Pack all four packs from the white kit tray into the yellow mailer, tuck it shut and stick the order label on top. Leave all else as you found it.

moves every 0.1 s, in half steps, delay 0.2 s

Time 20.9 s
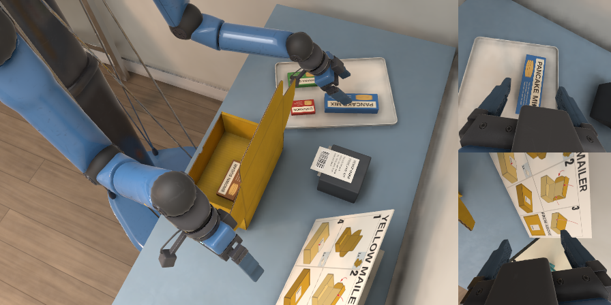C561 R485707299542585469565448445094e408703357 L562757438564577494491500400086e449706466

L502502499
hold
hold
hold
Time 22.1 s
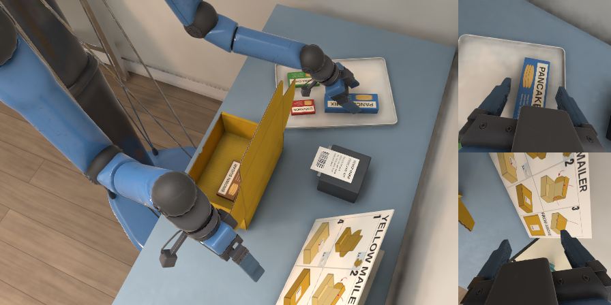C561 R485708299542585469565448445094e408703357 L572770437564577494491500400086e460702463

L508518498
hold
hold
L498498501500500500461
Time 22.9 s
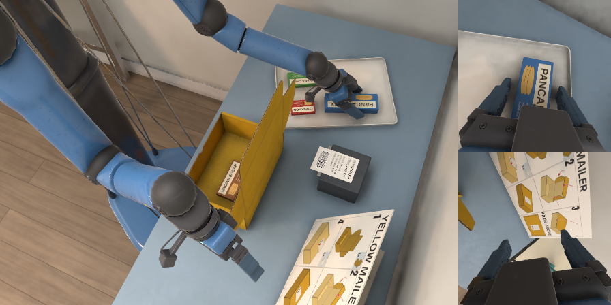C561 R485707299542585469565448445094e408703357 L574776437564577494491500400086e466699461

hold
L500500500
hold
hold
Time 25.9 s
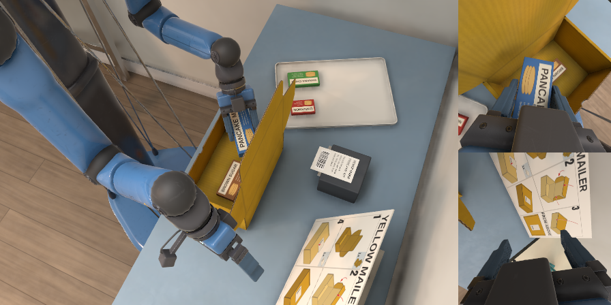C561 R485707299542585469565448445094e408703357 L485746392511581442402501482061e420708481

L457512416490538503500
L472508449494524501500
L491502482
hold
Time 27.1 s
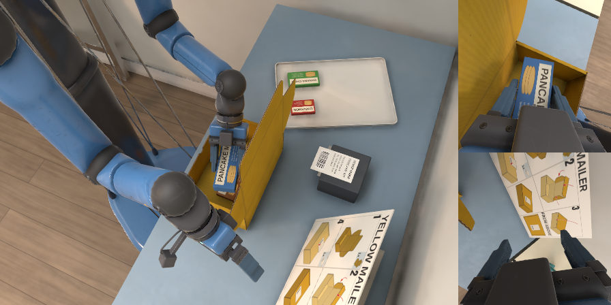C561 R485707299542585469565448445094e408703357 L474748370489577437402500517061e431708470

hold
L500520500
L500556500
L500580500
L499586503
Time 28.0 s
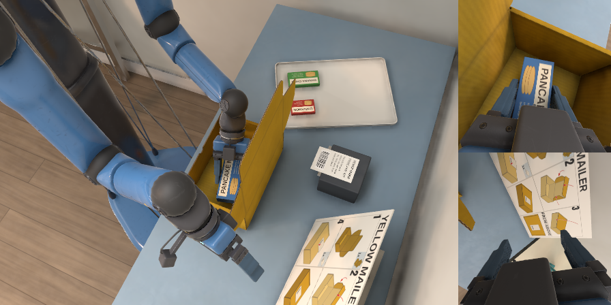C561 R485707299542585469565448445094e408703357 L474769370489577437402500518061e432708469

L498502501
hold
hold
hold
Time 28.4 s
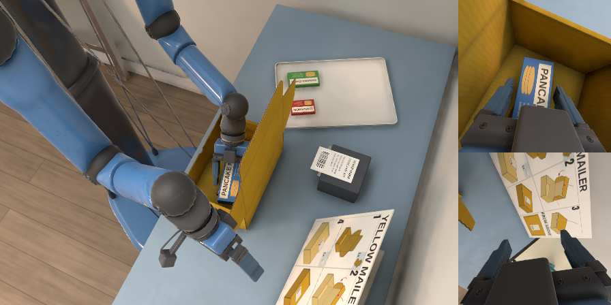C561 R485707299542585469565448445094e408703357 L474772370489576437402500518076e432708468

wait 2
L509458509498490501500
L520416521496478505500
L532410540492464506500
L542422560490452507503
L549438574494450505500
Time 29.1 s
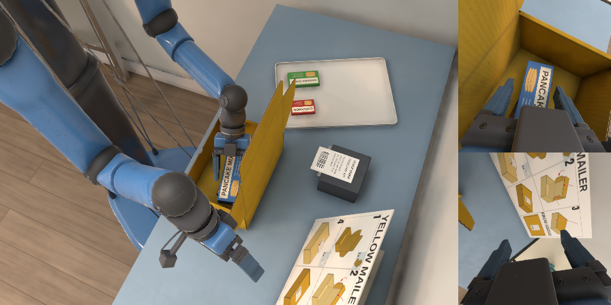C561 R485708299542585469565448445094e408703357 L476763372493575435400499510076e429708472

L555450582496450505500
L558464587496450502500
L560478591500452500503
L561490594504454500500
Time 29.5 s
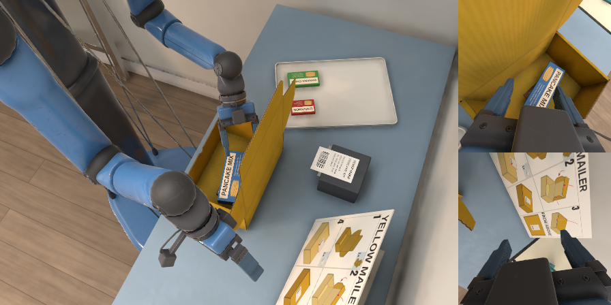C561 R485707299542585469565448445094e408703357 L488747390517572432405494469079e416707483

L563498598507456501500
L563508598508456503500
L562514599510456502500
L558520601510456502503
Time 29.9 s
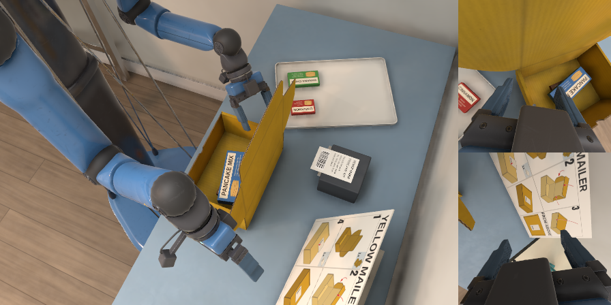C561 R485707299542585469565448445094e408703357 L501745411538574444421494439079e409706483

L554524602511456504500
L551526604513456503500
L549526605512456505500
L545526605510452506500
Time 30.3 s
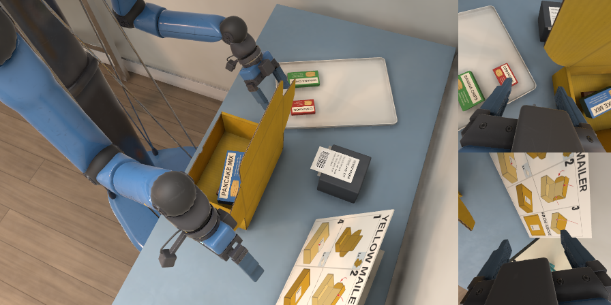C561 R485707299542585469565448445094e408703357 L513750433551578464444498417082e408706479

L543524606508448507500
L538516602504444507500
L532510589499446507500
L517506556500466504500
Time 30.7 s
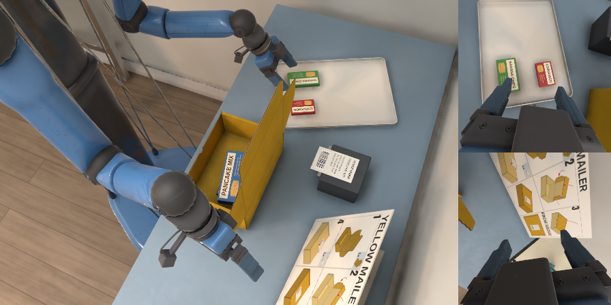C561 R485707299542585469565448445094e408703357 L523755456556582488478501402082e412707475

L506502521
hold
hold
L513524500501498506500
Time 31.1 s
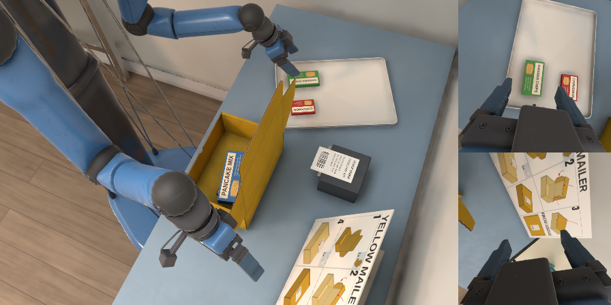C561 R485707299542585469565448445094e408703357 L526756465555584499498500400082e415707474

L527550500499496512500
L533556499500496513500
L531554500500496513500
L527546500
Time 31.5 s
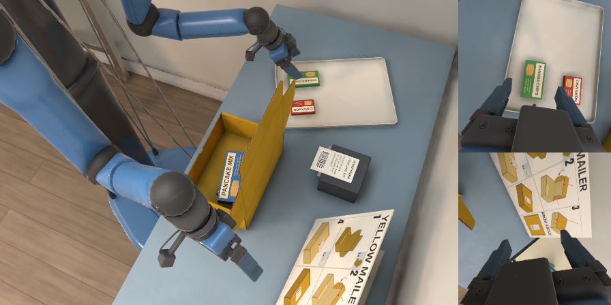C561 R485707299542585469565448445094e408703357 L529761465551586500500500400082e420708474

L521540501499498503500
L516536501
L512530501
L507516501
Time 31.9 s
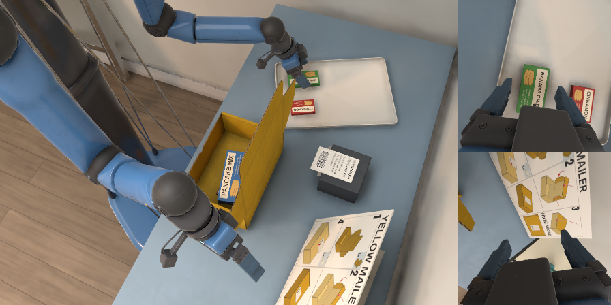C561 R485707299542585469565448445094e408703357 L536773465545589501502500400082e431708473

L503506501
hold
L500500500500500500463
hold
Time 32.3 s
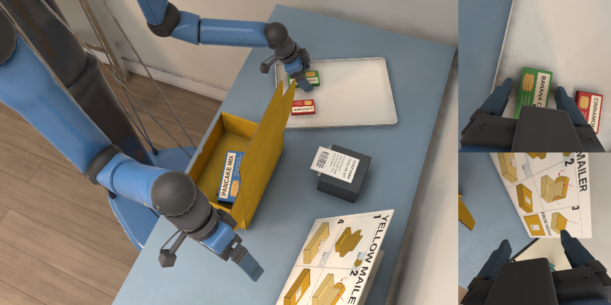C561 R485707299542585469565448445094e408703357 L537777465545589501502500400082e433708473

hold
hold
hold
hold
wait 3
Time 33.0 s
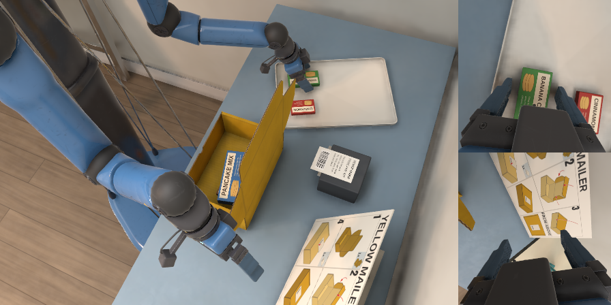C561 R485707299542585469565448445094e408703357 L537777465545589501502500400080e433708473

hold
hold
hold
hold
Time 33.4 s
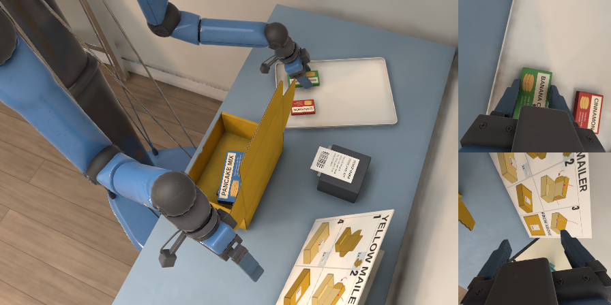C561 R485707299542585469565448445094e408703357 L537777465545589501502500400054e433708473

hold
L488466490496508502500
L475436477491518505500
L456434457483530506500
L441440436474542506500
L435446425474546502500
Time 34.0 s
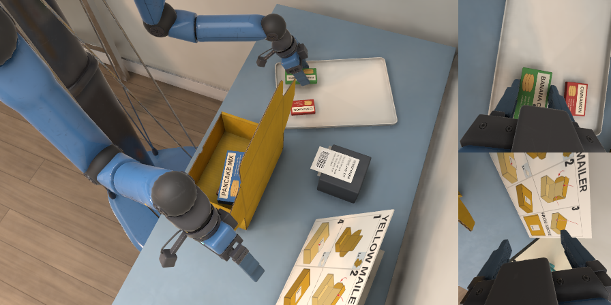C561 R485707299542585469565448445094e408703357 L532766460542590489489493401054e428708473

L435450421477544498500
L434456419480538497500
L434460419485532497500
L436466418490526498500
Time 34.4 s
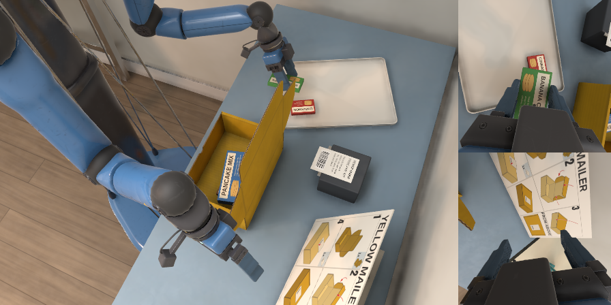C561 R485707299542585469565448445094e408703357 L518755443535586462459477412054e418708474

L438470417495522498500
L439472415496520497500
L442474413498518496500
L446478411501522493500
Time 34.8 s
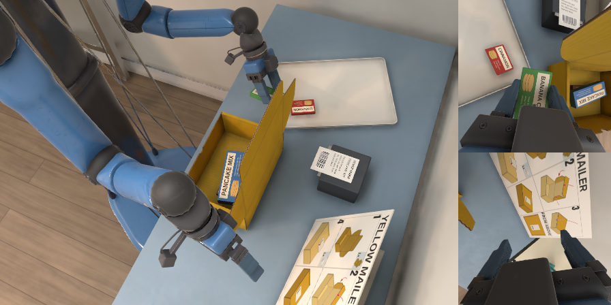C561 R485707299542585469565448445094e408703357 L504749425529583453444475421054e412707479

L447480408503528492500
L447484408504538491500
L447488410508550489500
L453496421512560487500
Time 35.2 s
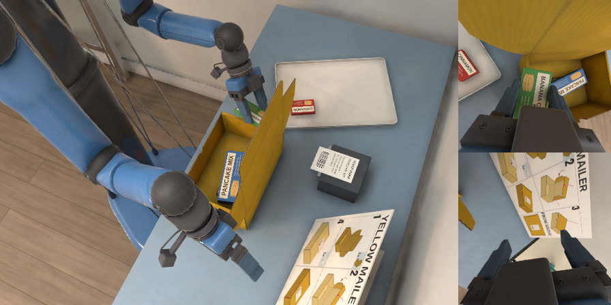C561 R485707299542585469565448445094e408703357 L492744405524583449427481434054e415707483

L460502431513566486500
L465506439512568489500
L469506448511568490500
L473506455507568492500
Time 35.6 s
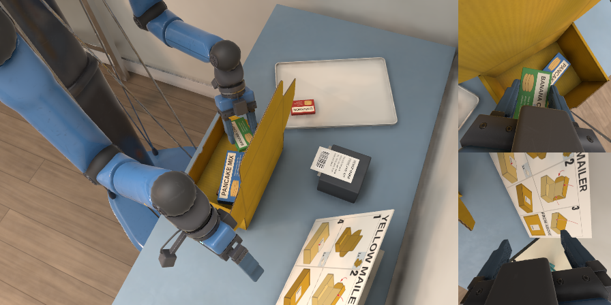C561 R485707299542585469565448445094e408703357 L483745390507586450403493475054e425708476

L475508459506568495500
L476514463504568495500
L480518470503562496500
L488512481501538497500
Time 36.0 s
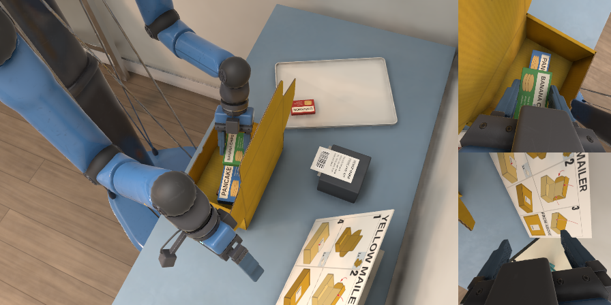C561 R485707299542585469565448445094e408703357 L478747380487589456404499526054e434708466

hold
L499500503
hold
hold
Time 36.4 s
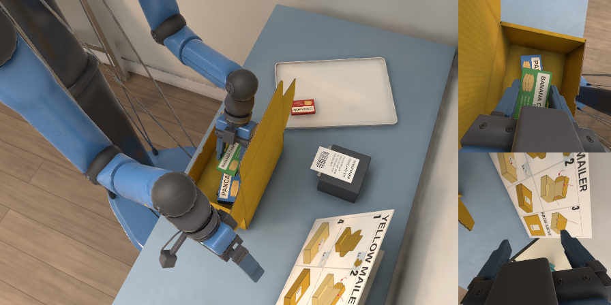C561 R485708299542585469565448445094e408703357 L476749378480589459409499542054e437707463

hold
L500530500
L500560500
L501564502
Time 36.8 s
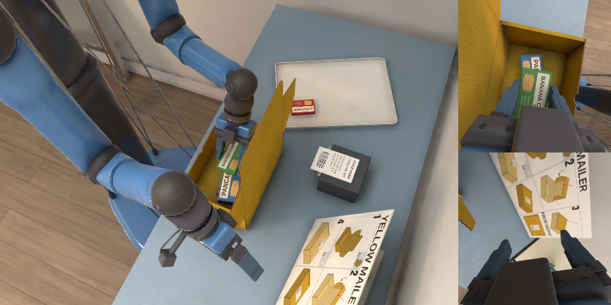C561 R485707299542585469565448445094e408703357 L476751378481589459409499542054e437707463

L500556504
L499542503
L500530500499500498520
L500516500
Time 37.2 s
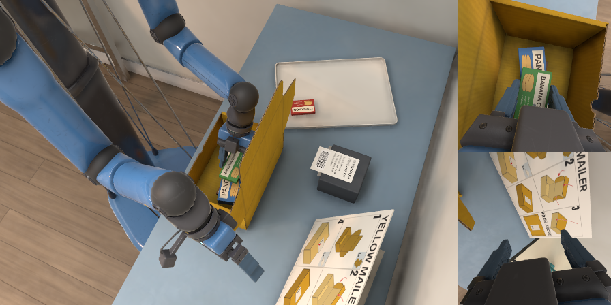C561 R485707299542585469565448445094e408703357 L476763378480589459409499542054e436708463

hold
hold
hold
hold
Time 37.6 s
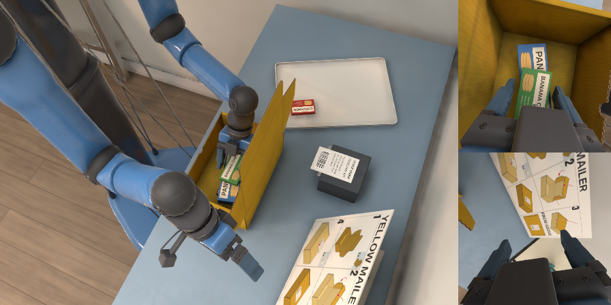C561 R485707299542585469565448445094e408703357 L476766378481589459409500542074e436708464

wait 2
L508464516496494502500
L520432535492490502500
L531432556489486501500
L536446571487482502504
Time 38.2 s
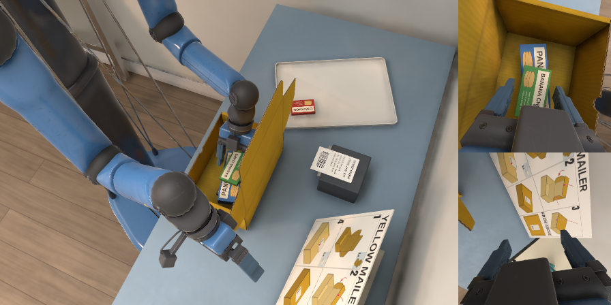C561 R485708299542585469565448445094e408703357 L478759382482588456408501539074e434708467

L538456579488482504500
L540464583491482505508
L541474585494484505500
L540486587497488508503
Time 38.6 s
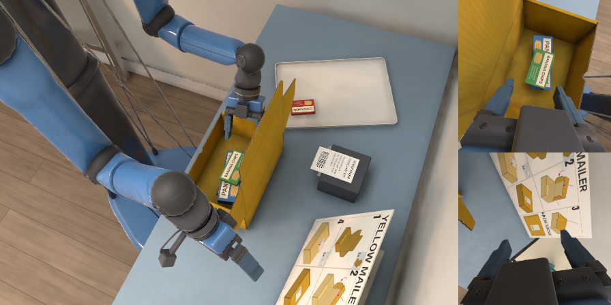C561 R485707299542585469565448445094e408703357 L486749397487584447404502527082e429708472

L544500587501488511500
L550510585503490514504
L559516580503494514500
L568518571503496514505
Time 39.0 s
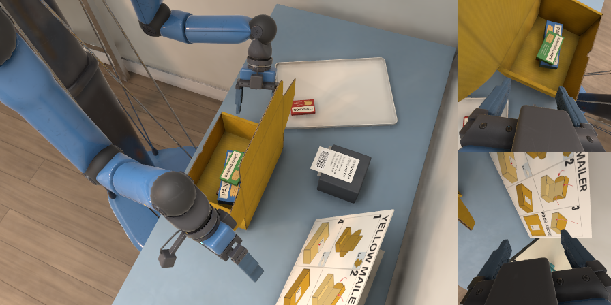C561 R485707299542585469565448445094e408703357 L495747416486582444402495517089e427708473

L580516551
L592516539503498501500
L592518543503492492500
L585520553503484485500
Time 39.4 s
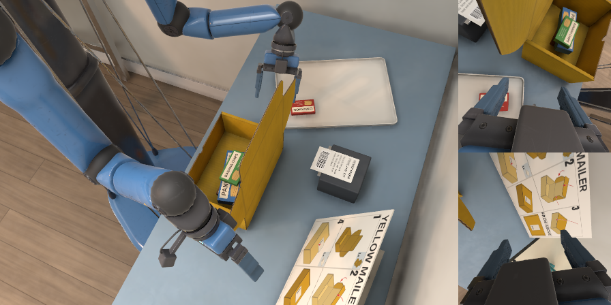C561 R485707299542585469565448445094e408703357 L511751429481581444402487515094e440708471

L572520562504478482500
L555518564505478484500
L532510540504486489500
L510502515
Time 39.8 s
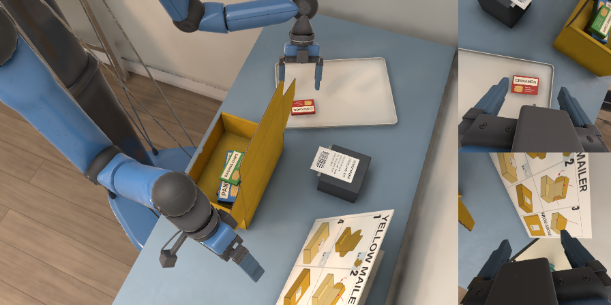C561 R485707299542585469565448445094e408703357 L530756443498583445400498500094e451706473

L501500502
hold
hold
hold
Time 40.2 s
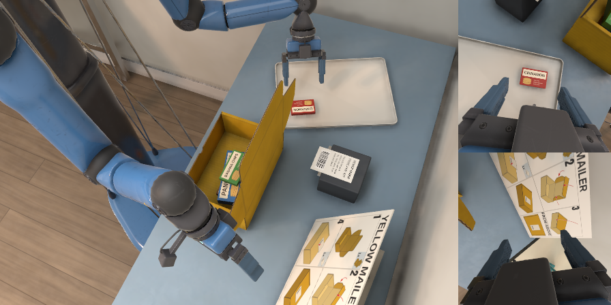C561 R485707299542585469565448445094e408703357 L531756445501584446400500498094e451706474

L498524487
L497548472
L497554468
L500550469
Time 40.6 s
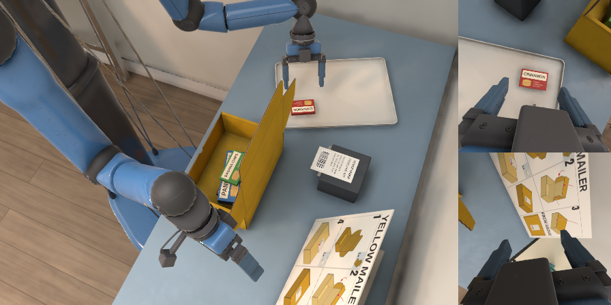C561 R485707299542585469565448445094e408703357 L531762442501584446400500498094e451706473

L501544475500500500500
L499540480
L498536483
L497530486
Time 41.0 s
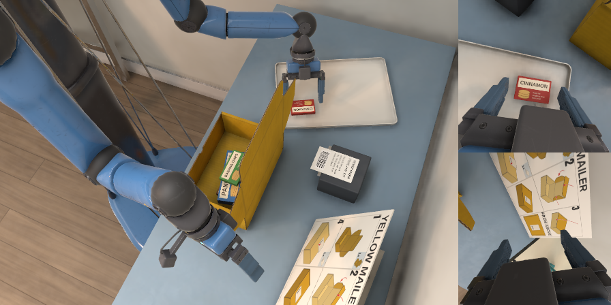C561 R485707299542585469565448445094e408703357 L531772436500584446400500499094e452705472

L498518492
hold
hold
L500498500500500500470
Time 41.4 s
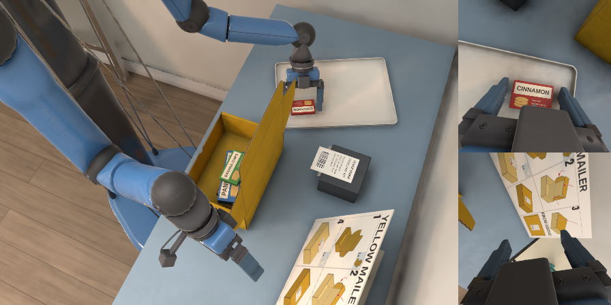C561 R485707299542585469565448445094e408703357 L530776434501584446400500499094e453705471

hold
hold
hold
hold
hold
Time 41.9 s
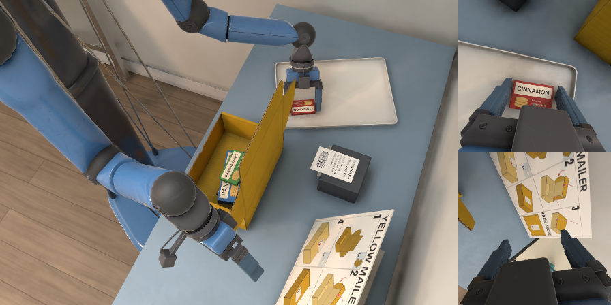C561 R485707299542585469565448445094e408703357 L530776434501584446400500499074e453705471

hold
hold
L494466501499500498500
L486432498498502496500
L464422491497502495500
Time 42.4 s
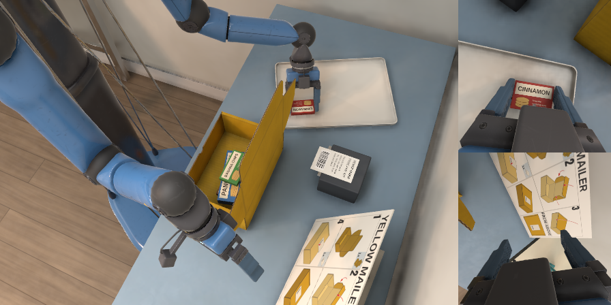C561 R485707299542585469565448445094e408703357 L530773434501584445400500498073e452705471

L442424487496502493500
L427430481496504493500
L423438472497506495500
L420448462497508495500
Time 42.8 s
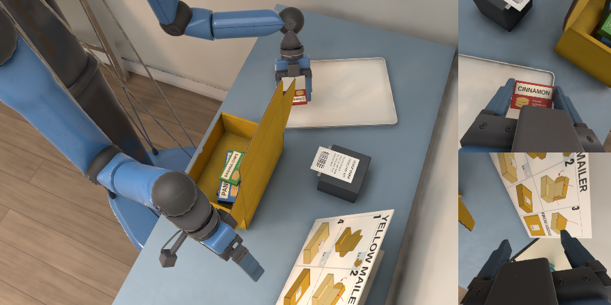C561 R485707299542585469565448445094e408703357 L519757431505583444400506500073e437708472

L422456452498510496500
L424466440499512498500
L428476429500516500500
L435484421500520500500
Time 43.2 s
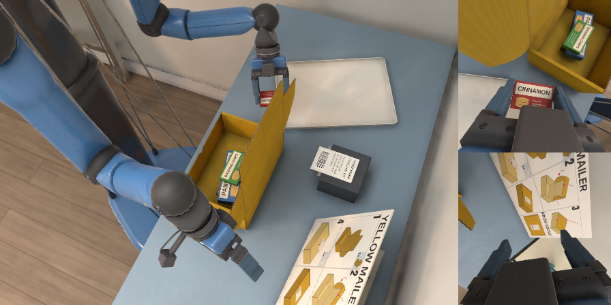C561 R485707299542585469565448445094e408703357 L502747421504583444401509507073e423708474

L441490415501522502500
L446496411500522504500
L449500409501522506500
L451502408502522508500
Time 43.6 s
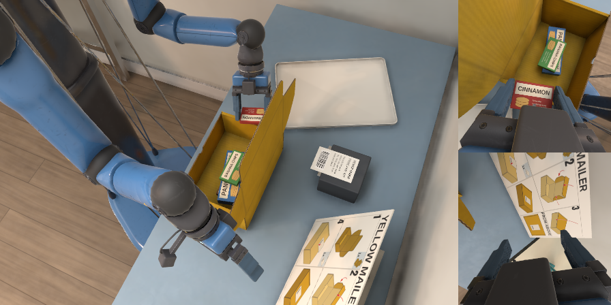C561 R485707299542585469565448445094e408703357 L489745403495583445403508522073e425708475

L452504410502522508500
L455514415504520507500
L460522426504518507500
L475516455
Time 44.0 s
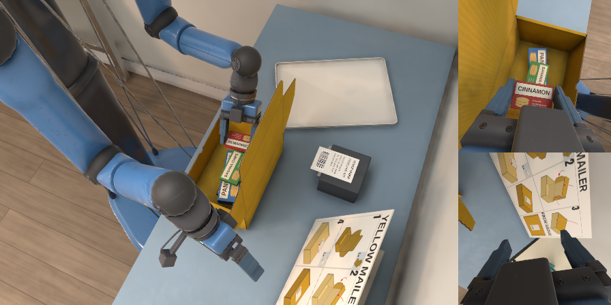C561 R485707299542585469565448445094e408703357 L479746383481584449407502537073e433708468

hold
hold
hold
hold
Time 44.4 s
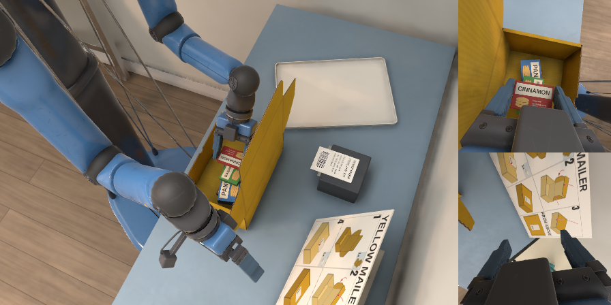C561 R485708299542585469565448445094e408703357 L476748377478584450409500541073e435708465

L502538504501502502500
L504572507
L503566505
L501544502499500498520
